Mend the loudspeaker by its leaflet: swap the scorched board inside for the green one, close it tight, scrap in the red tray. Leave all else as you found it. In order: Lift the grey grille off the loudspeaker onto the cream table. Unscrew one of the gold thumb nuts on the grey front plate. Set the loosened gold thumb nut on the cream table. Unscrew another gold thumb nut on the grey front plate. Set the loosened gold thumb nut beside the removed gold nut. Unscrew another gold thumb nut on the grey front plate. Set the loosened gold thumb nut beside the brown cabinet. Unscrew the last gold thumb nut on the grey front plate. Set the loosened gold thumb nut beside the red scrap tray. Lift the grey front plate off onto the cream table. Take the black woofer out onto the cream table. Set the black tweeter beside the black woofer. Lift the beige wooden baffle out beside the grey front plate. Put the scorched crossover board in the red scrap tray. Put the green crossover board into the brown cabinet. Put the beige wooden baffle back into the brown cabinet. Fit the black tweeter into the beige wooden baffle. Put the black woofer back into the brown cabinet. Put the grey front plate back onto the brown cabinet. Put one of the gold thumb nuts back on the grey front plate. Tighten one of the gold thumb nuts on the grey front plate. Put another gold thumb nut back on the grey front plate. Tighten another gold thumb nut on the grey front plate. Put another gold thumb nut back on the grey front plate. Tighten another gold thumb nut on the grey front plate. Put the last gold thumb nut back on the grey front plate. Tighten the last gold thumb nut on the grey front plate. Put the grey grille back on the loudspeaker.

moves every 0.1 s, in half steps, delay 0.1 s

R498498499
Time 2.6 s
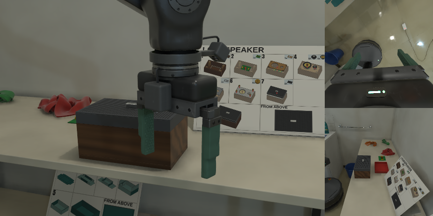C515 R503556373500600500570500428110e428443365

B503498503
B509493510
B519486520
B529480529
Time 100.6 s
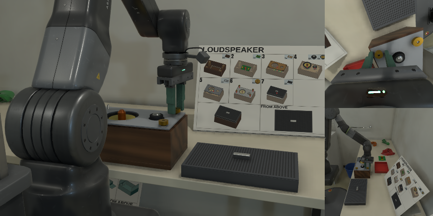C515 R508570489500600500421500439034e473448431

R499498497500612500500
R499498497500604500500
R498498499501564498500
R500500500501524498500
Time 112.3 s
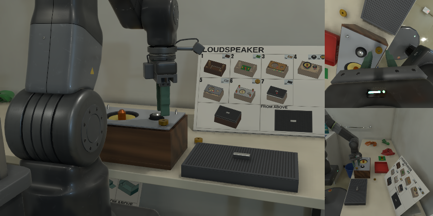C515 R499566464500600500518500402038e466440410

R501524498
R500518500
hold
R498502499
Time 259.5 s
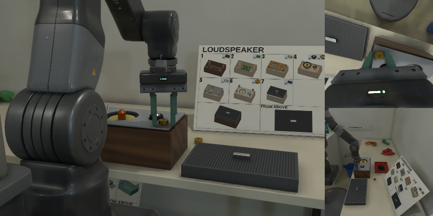C515 R499570464500600500402500480034e467441413

R498500499500390500500
R500498500500388500500
R500498500500388500500
R501498498500390500500
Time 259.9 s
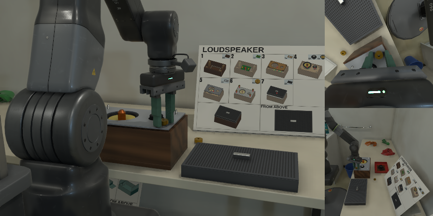C515 R499570464500600500447500415034e467441413

R499500497500390500500
R498500499500390500500
R500500500500388500500
R500500500500388500500
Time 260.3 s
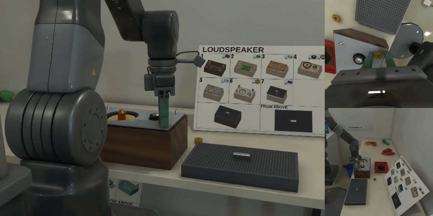C515 R499570464500600501526500403034e467441413

R501500498498390499500
R499498497498390499500
R498498499500390500500
R500500500500390500500
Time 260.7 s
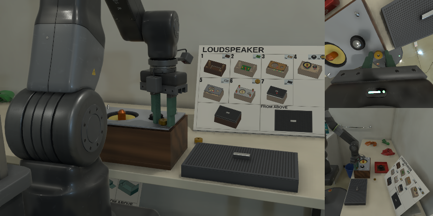C515 R499570464500600500593500463034e467441413

R501500498500388500500
R501500498500388500500
R498498499500390500500
R498500499500390500500
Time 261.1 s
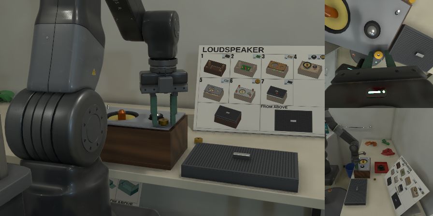C515 R499570464500600500590500543034e467441413

R500500500500388500500
R501500498500388500500
R501498498500390500500
R500498500500390500500
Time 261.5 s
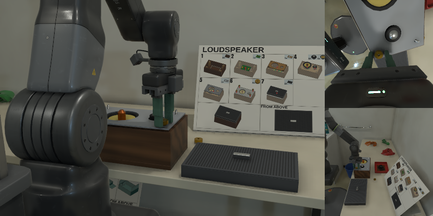C515 R499570464500600500530500595034e467441414

R500498500500390500500
R498500499500390500500
R499500497500388500500
R501500498500388500500
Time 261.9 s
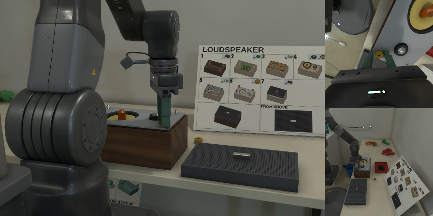C515 R499570464500600499460500592034e467441414

R500498500502396501500
R500498500502436501500
R499500497500476500500
hold
